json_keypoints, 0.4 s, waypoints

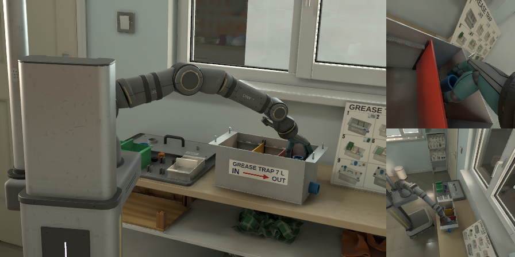R 368 -576 110, 5 3 -100, 41 -91 -1, 46, tips 12 10 104, 18 68 105, 4 69 105. Base. Camera -1311 -408 692, 96 10 -28, 11 -99 3
{"arm": {"points": [362.0, -579.8, 229.6, 354.1, -546.2, 110.0, 381.4, -606.3, 109.6], "thumb": [12.2, 9.6, 104.3], "index": [18.3, 67.9, 104.9], "middle": [4.0, 68.5, 104.7]}, "base": [0.0, 0.0, 0.000]}

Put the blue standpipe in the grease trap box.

{"arm": {"points": [360.1, -581.7, 284.9, 352.0, -547.2, 165.2, 380.0, -609.5, 164.9], "thumb": [12.3, 9.5, 104.3], "index": [18.2, 68.2, 105.0], "middle": [2.9, 72.8, 104.3]}, "base": [0.0, -0.1, 0.000]}
